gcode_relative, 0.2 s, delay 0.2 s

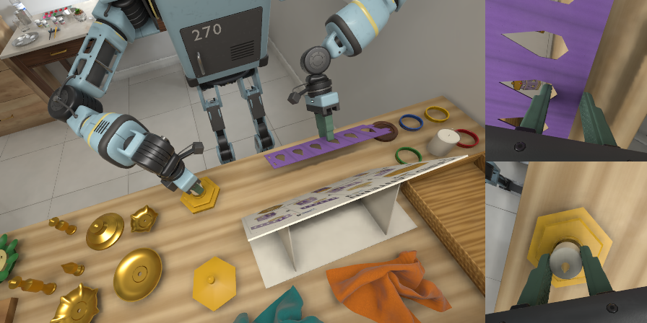R 488 -228 61, -10 17 -98, 86 51 0, 34. L 482 187 100, 57 -1 -82, -82 1 -57, 35. Base. Camera 885 -110 659, -58 6 -81, 28 95 -13

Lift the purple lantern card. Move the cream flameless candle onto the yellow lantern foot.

T1 G91 G1 X-0.4 Y-0.3 Z-6.3 A0.0 B0.0 C0.0 S28.7
T2 G91 G1 X0.0 Y0.0 Z0.0 A0.0 B0.0 C0.0 S29.4
